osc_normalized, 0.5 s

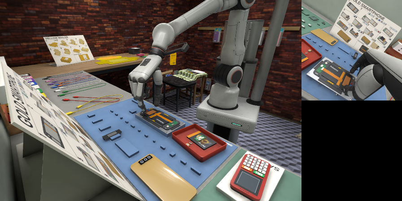R 530 -186 58, 3 12 -99, 98 -20 0, 28, tips 21 32 176, 22 101 178, 9 62 105, -14 57 94, -30 55 85. Base. Camera 1014 154 344, -75 -52 -41, -57 82 -1

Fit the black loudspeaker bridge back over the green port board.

[0.401, -0.081, 0.005, 0.001, 0.003, -0.039, 0.54, 0.000, -0.018, 0.000, -0.005, 0.017, 0.000, 0.000, 0.000, 0.000, 0.000, 0.000, 0.000, 0.000, 0.000, 0.000, 0.000, 0.000, 0.000]
